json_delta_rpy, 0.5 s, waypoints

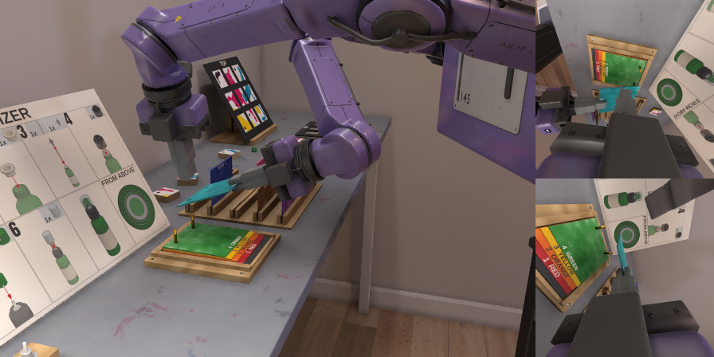R 510 -96 982, 82 -43 -37, 33 -16 93, 1. L 594 -35 1028, -13 -27 -96, 91 -42 0, 0. Base. Camera 553 752 1273, -11 -94 -32, -99 11 -1

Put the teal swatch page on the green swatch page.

{"right": {"position": {"x": 23.0, "y": 31.1, "z": -27.4}, "rotation": {"roll": -1.6, "pitch": -4.9, "yaw": 2.1}, "grip": 0.00}, "left": {"position": {"x": -0.2, "y": -0.4, "z": 0.5}}}
